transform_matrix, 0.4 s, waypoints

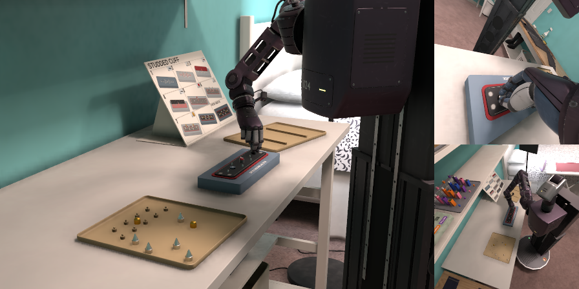R 60 -439 53, 0 0 -100, 1 100 0, 2, tips 13 32 103, 20 45 104, 4 47 104, -8 35 48, -18 34 43. Base. Camera 625 892 475, -31 -91 -27, -95 32 0
matrix: -1.000 0.014 0.003 0.060 0.014 1.000 -0.004 -0.439 -0.003 -0.004 -1.000 0.053; gripper: 0.002; thumb: 0.013 0.032 0.103; index: 0.020 0.045 0.104; middle: 0.004 0.047 0.104; ring: -0.008 0.035 0.048; little: -0.018 0.034 0.043
base: 0.000 0.000 0.000

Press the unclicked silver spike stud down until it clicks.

matrix: -1.000 0.015 0.005 0.059 0.015 1.000 -0.003 -0.439 -0.005 -0.003 -1.000 0.053; gripper: 0.000
